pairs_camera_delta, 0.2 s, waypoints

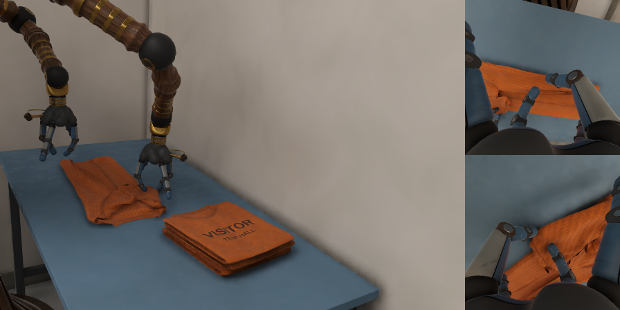R -314 125 1776, -17 96 24, -83 0 -56, 37, tips 0 -28 179, 146 0 157, 0 29 179, -146 0 158. L -655 -15 1726, -7 95 29, -100 -8 2, 24, tips 0 22 178, 146 0 157, 0 -22 179, -146 0 157. Base. Camera 1489, 7 -95 -30

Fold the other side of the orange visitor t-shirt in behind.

R: position x=-1 y=+3 z=+1 grip=+1 thumb thumb_x=+0 thumb_y=+0 thumb_z=+0 index index_x=+0 index_y=+0 index_z=+0 middle middle_x=-1 middle_y=+1 middle_z=+0 ring ring_x=-1 ring_y=+0 ring_z=+0 | L: position x=+0 y=+0 z=+0 grip=+1 thumb thumb_x=+0 thumb_y=+0 thumb_z=+0 index index_x=+0 index_y=+0 index_z=+0 middle middle_x=+0 middle_y=+0 middle_z=+0 ring ring_x=+1 ring_y=+0 ring_z=+0 | base forward=+0 left=+0 turn_left=+0.0
